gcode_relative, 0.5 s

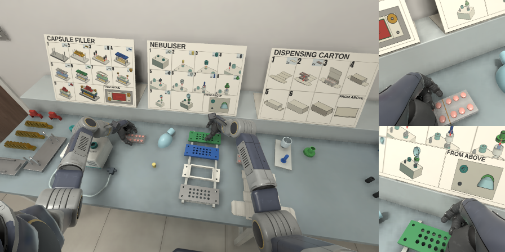R 633 -6 871, 1 49 -87, 100 -3 -1, 39, tips 15 10 125, 14 84 126, 6 43 74, -10 40 66, -21 39 60. L 601 350 814, -1 -40 -91, -100 1 0, 39, tips 15 -10 124, 15 -84 125, 6 -43 74, -10 -40 66, -22 -39 59. Base. Camera 112 11 1511, 65 8 -76, 13 -99 0

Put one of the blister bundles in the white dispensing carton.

T1 G91 G1 X31.2 Y-11.8 Z2.8 A0.1 B-0.2 C-0.3 S39.6
T2 G91 G1 X-0.4 Y0.0 Z0.3 A0.0 B0.0 C0.0 S38.7
